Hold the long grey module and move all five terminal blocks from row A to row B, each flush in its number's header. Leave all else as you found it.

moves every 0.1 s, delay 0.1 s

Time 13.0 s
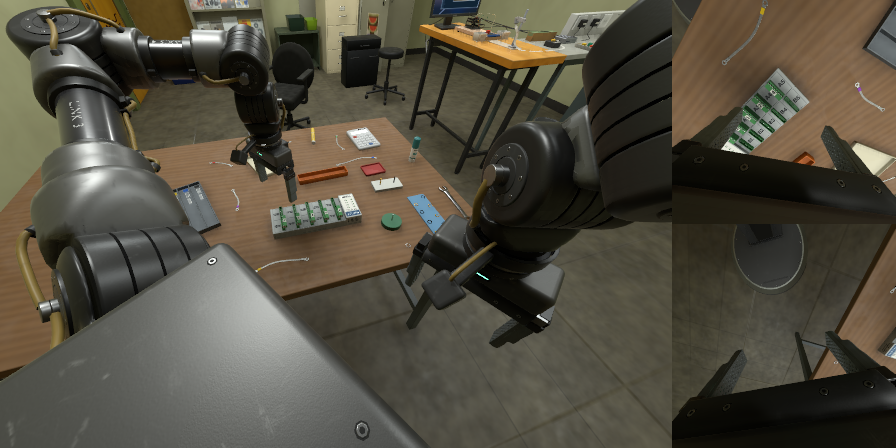C548 R540582285500600500425500566110e593496256 L461605373500600500425500566110e405527352

hold
B500500505
B500500519
L499500500 B500500538
B500500554
L497500500 B500500562
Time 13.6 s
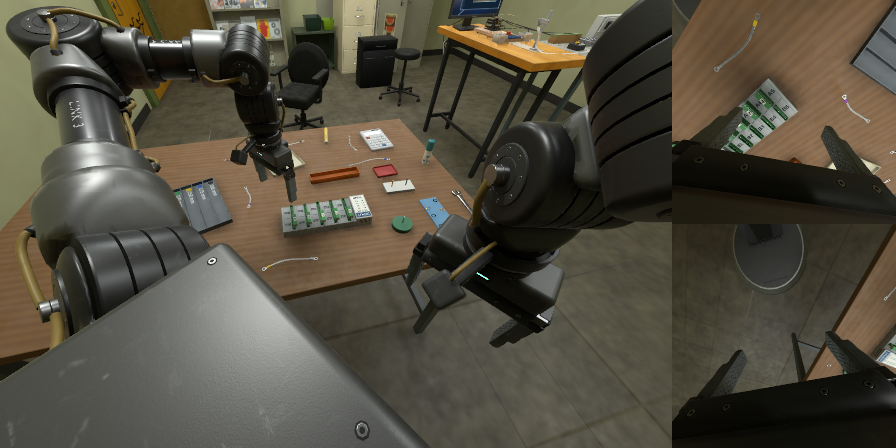C548 R540582285500600500425500566110e592496256 L461605373500600500425500566110e405527352

R498500500 L498500499 B500500565
B500500562
B500500551
B500500536
B500500516
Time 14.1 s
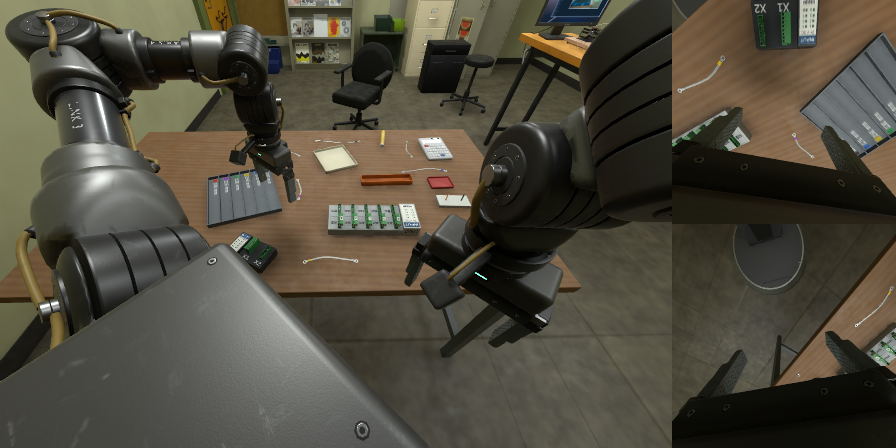C548 R540582285500600500425500566110e593496256 L461605373500600500425500566110e405528352

L502499500
R503500499 L503499500
hold
hold
hold
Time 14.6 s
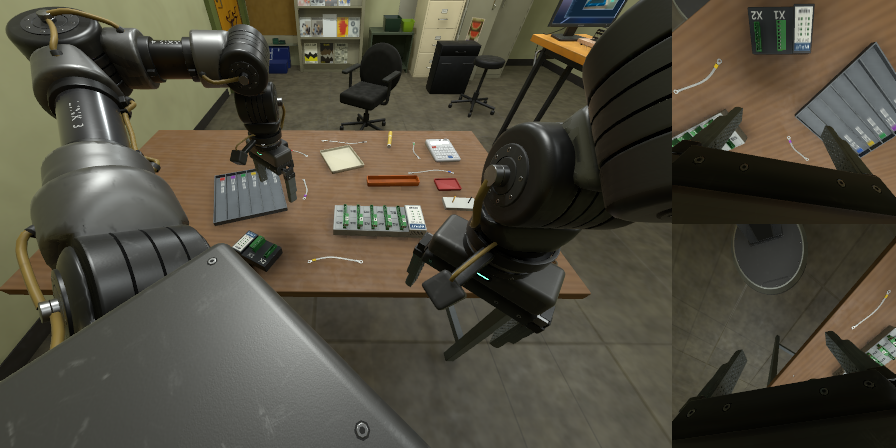C548 R540582285500600500425500566110e593496256 L461605373500600500425500566110e405527352

hold
hold
hold
R499500503500503500500 L504500499500504500500
R497500509500507500494 L509500499500509500491
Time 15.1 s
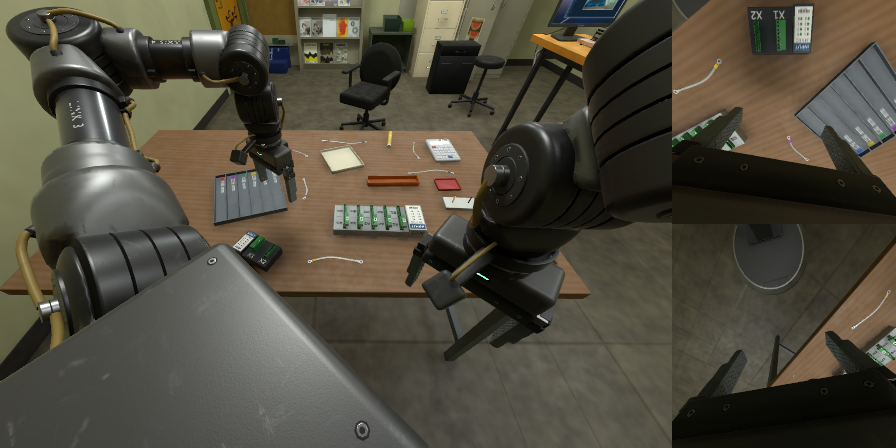C548 R540582285500600500426500567110e593496256 L461605373500600500426500567110e406527352

R495500517500514500500 L518500499500516500500
R493500525500521500491 L527500499500524500479
R490501534499529501500e478502513 L537500498500533500500
R488502541499535502491e473502514 L544500497500540499484
R487503544500537502500 L546500497500543499500
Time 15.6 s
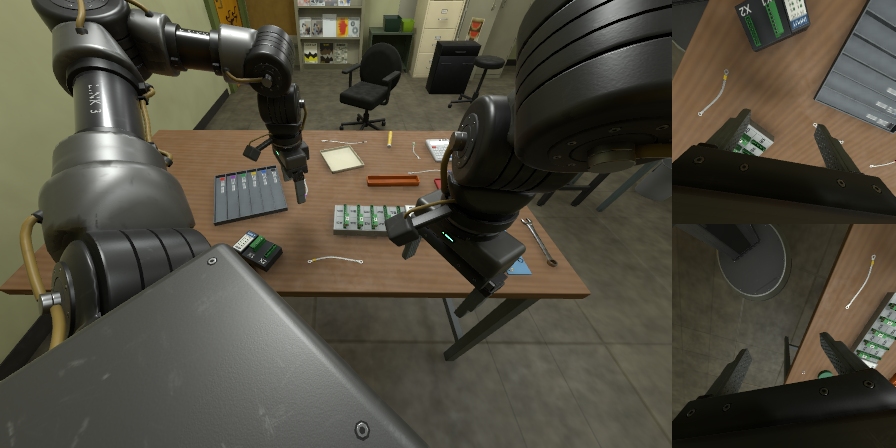C548 R535582299499600499459501591087e583497262 L476605372500600500465500594077e420519357

R486505545500537504492 L547500497500543499489e542495513
R485509544499537508500 L547502497500542498500
R485513544500536513492 L546503497499541497489
R484518543503535517500 L545504496498540496500
R483522543505535521492 L544504495498539495488e532507508
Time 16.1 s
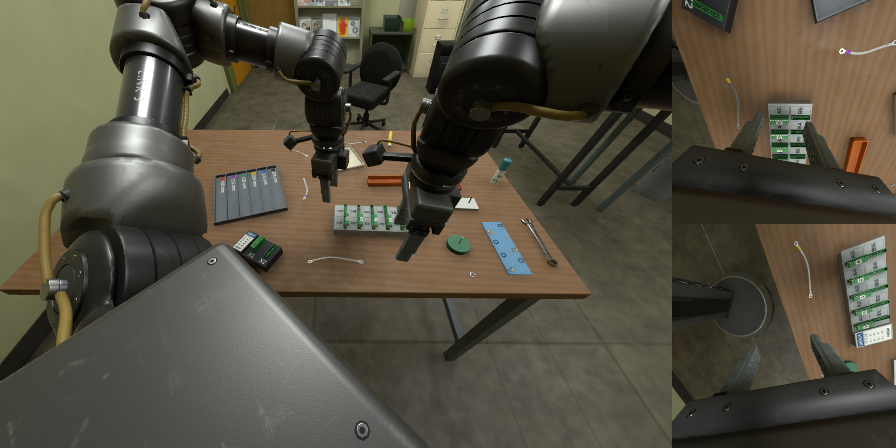C548 R527588322482598503522501597071e580511271 L500607371503600498539501592055e441517362

R484525543509534524500 L542505495497538495500e530508507
R485526544512533526492 L540505496496537495489e532506505
R486527544516532526500 L539506497495535495500e533508504
R487527542519531525495 L538506495495534495493e534510503
R488526540522529523500 L534506495495532496500
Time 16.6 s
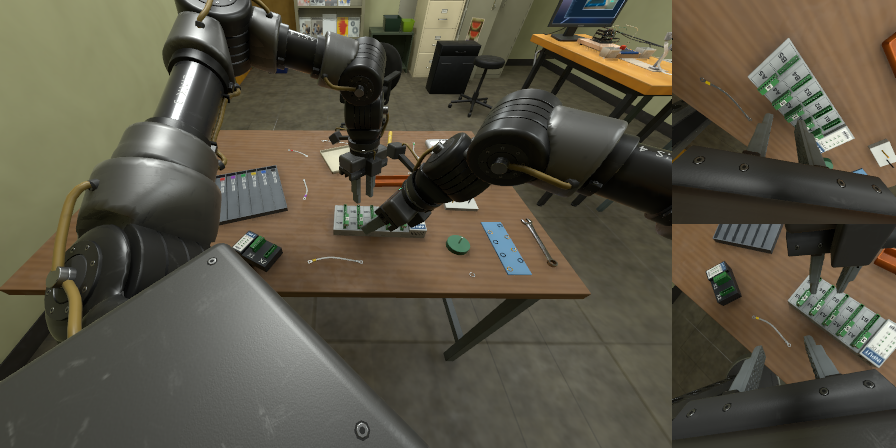C548 R518601344454579541571505570050e596542275 L521610369507599487587501550025e458521366

R490524538523528521500 L531505496495530497500
R492522535523526518500 L528505496495528498500
R495521531522524514500 L526505496495525499500
R498517523519519510500 L521504497496520500500
R499512515514514507500 L514503499497514500500e524507496
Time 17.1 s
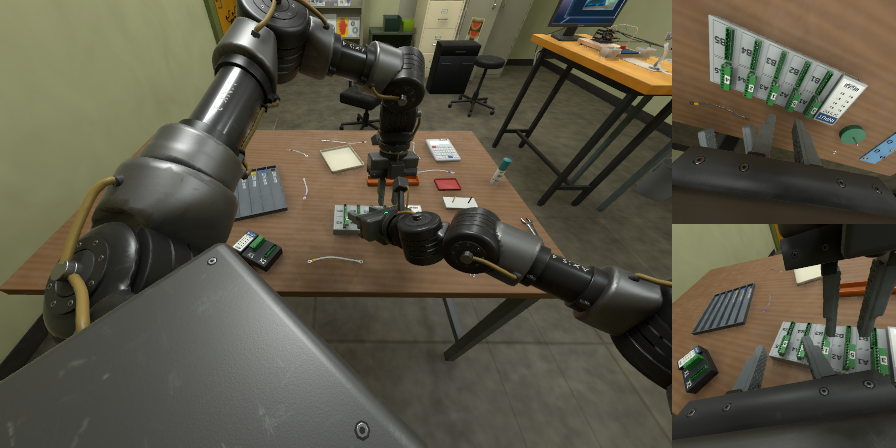C548 R515613361462543582592510538050e597575272 L535612368501597476600501505024e478522363

R500506508509508504500 L508501499498508499500e513507499
R499503504506504502500 L503501499e506504500
R499501502503502501500 L501500500500501500500e502501500
hold
hold
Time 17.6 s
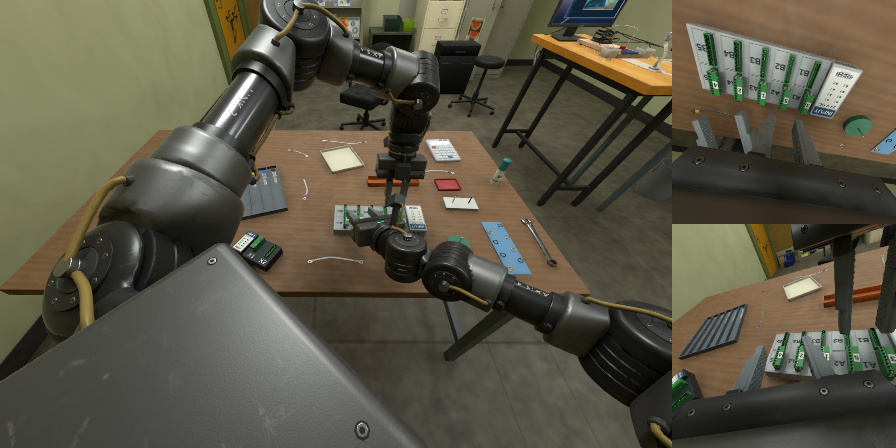C548 R514615364467534588594511531050e595582271 L537613368499597474600500497024e482525363

hold
hold
R500505499 L499503499
R499511499 L499506499
R498518499 L499511499
R497521500500499500500 L499514500
